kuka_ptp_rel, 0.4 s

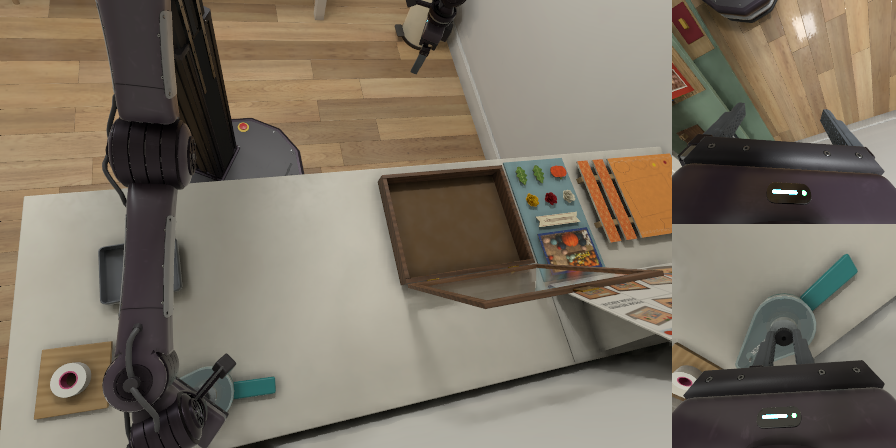R joints 12 35 64 46 -25 -81 61, 282 -725 60, 0 0 -100, 97 -25 0, 25. L joints 6 1 10 84 -5 -90 -4, 481 286 48, 0 0 -100, 0 100 0, 110. Torso joints 871. Base. Camera 365 -578 777, 6 35 -94, 94 31 17

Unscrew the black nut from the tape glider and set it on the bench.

R: PTP_REL {A1 -1.91, A2 7.20, A3 -5.47, A4 -8.34, A5 -20.12, A6 7.38, A7 -24.53}
R: GRIP(0.2)
L: PTP_REL {A1 0.00, A2 0.00, A3 -0.04, A4 0.07, A5 0.01, A6 -0.07, A7 0.03}
